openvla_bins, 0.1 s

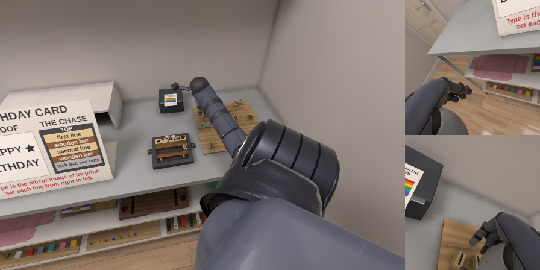R -3 -120 900, 0 67 75, 22 -73 65, 21, tips 15 22 124, 15 72 125, 6 43 74, -10 40 66, -22 39 59. L -600 368 415, 0 67 75, 87 37 -33, 96, tips 15 12 123, 21 -106 124, 4 -106 125, -13 -107 122, -28 -104 102. Base. Head -60 48. Camera 654, 0 -67 -75

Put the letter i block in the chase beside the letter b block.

128 131 132 128 128 128 57 128 128 128 128 128 128 128 128 128 128 128 128 128 128 128 128 128 128 128 128 128 255 128 128 128 128 128 128 128 128 128 128 128 128 128 128 128 128 128 128 128 128
